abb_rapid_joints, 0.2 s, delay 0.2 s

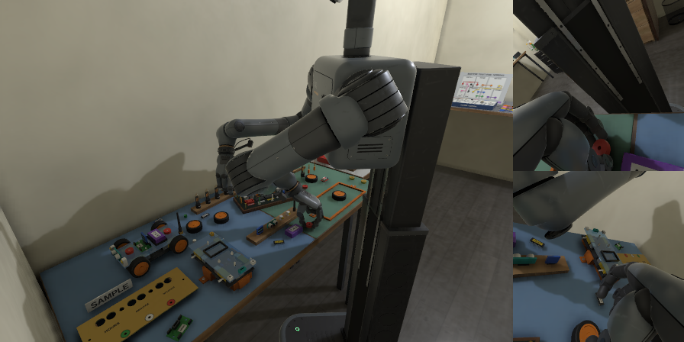R joints -3 49 -16 123 75 -75 -51, 408 -198 122, 0 1 -100, 11 99 1, 31, tips 17 14 109, 27 79 110, 6 44 75, -13 40 67. L joints 61 0 -108 78 -78 61 78, 119 -116 17, 1 0 -100, 100 -9 1, 18, tips 17 -30 124, 25 -64 124, 6 -64 125, -13 -40 66. Torso joints 788. Base. Camera 295 733 632, 1 -91 -42, -100 0 -4
T_ROB_R: MoveAbsJ [-2.7,48.6,-16.0,123.4,74.5,-74.8,-51.3], vmax, fine, tool0;
T_ROB_R: g_MoveTo 31.4;
T_ROB_R: Set_thumb [17.1,13.7,109.2];
T_ROB_R: Set_index [26.9,79.1,110.1];
T_ROB_R: Set_middle [5.6,44.0,74.8];
T_ROB_R: Set_ring [-13.1,40.2,66.7];
T_ROB_L: MoveAbsJ [61.2,-0.2,-107.9,78.4,-78.2,61.3,78.4], vmax, fine, tool0;
T_ROB_L: g_MoveTo 17.7;
T_ROB_L: Set_thumb [16.6,-29.6,123.6];
T_ROB_L: Set_index [25.1,-64.0,124.4];
T_ROB_L: Set_middle [5.6,-63.6,124.7];
T_ROB_L: Set_ring [-13.1,-40.3,66.3];
Set_torso [787.5];
Set_base [0.0,0.0,0.0];

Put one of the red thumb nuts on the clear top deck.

T_ROB_R: Set_thumb [17.0,13.2,109.2];
T_ROB_R: Set_index [27.0,79.3,110.9];
T_ROB_R: Set_middle [5.6,44.0,74.9];
T_ROB_R: Set_ring [-13.2,40.2,66.7];
T_ROB_L: g_MoveTo 0.4;
T_ROB_L: Set_thumb [23.8,-75.9,96.1];
T_ROB_L: Set_index [23.1,-40.6,114.0];
T_ROB_L: Set_middle [5.6,-40.6,111.3];
T_ROB_L: Set_ring [-13.2,-40.3,61.1];
